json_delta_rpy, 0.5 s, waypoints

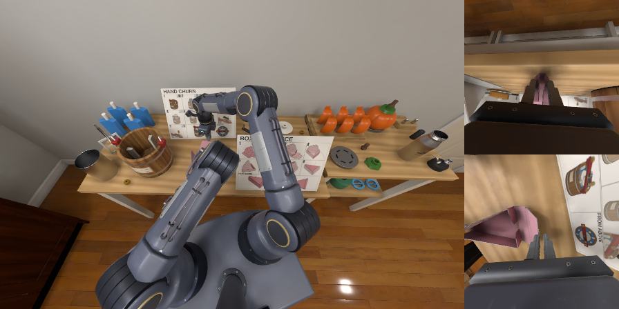R 602 -86 126, 0 1 -100, 85 -53 0, 8. L 390 46 28, 63 -39 -67, 53 85 0, 24. Base. Camera 40 -24 780, 52 -18 -83, -33 -94 0

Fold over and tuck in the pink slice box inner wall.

{"right": {"position": {"x": 17.7, "y": -11.5, "z": -62.3}, "rotation": {"roll": -0.1, "pitch": 0.0, "yaw": 0.0}, "grip": 0.00}, "left": {"position": {"x": -0.1, "y": -0.1, "z": 0.3}, "grip": 0.20}}
